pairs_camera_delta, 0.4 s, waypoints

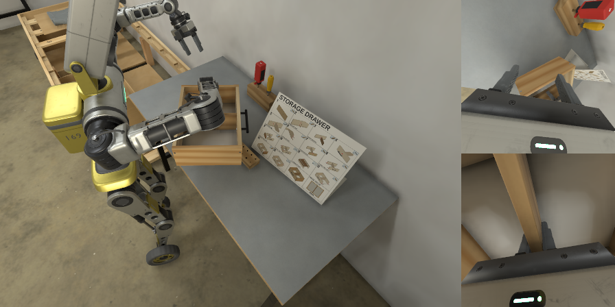R -91 -135 1144, 0 60 80, -2 -80 60, 15. L -172 -489 1221, 42 71 57, 78 5 -63, 75. Base. Camera 1001, 0 -60 -80

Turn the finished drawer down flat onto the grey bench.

R: position x=-1 y=-4 z=-5 rotation rx=+0.1 ry=+0.3 rz=-0.2 grip=-15 | L: position x=-1 y=+0 z=-1 rotation rx=+0.0 ry=+0.1 rz=+0.0 | base forward=+1 left=+0 turn_left=+0.7
